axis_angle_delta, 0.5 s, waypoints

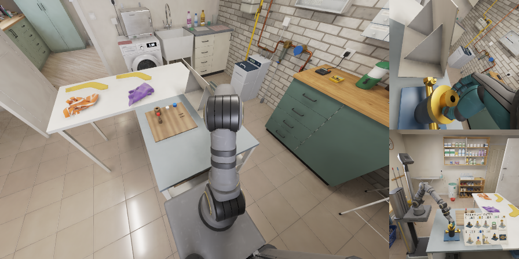R 482 -299 149, 0 2 -100, 63 -78 -1, 30, tips 12 18 104, 18 61 105, 3 61 105. Base. Head -26 50. Camera 8 125 695, 58 -28 -77, -44 -90 0

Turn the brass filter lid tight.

position: 0.4 -0.2 0.2; rotation: -0.02 0.01 -1.00 62.6; gripper: 1.6; thumb: 0.3 0.4 0.0; index: 0.0 -0.3 0.0; middle: 0.0 -0.1 0.0
base: 0.0 0.0 0.0
head: 0.1 0.0
